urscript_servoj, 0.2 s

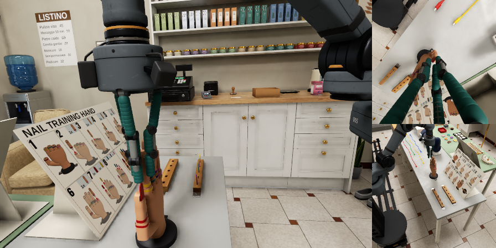R joints -22 -8 40 77 -21 75 0, 582 279 966, 0 0 -100, -16 99 0, 15. Torso joints 760. Base. Camera 409 575 1127, 28 -93 -24, -96 -28 -4
servoj([-0.3821, -0.1465, 0.6986, 1.3374, -0.3612, 1.3019, 0.0071])
rq_move(225)
set_torso([0.760])
set_base([0.000, 0.000, 0.0000])

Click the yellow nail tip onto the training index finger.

servoj([-0.3676, -0.1627, 0.5931, 1.4930, -0.3418, 1.2432, 0.0285])
set_base([0.000, 0.000, 0.0002])
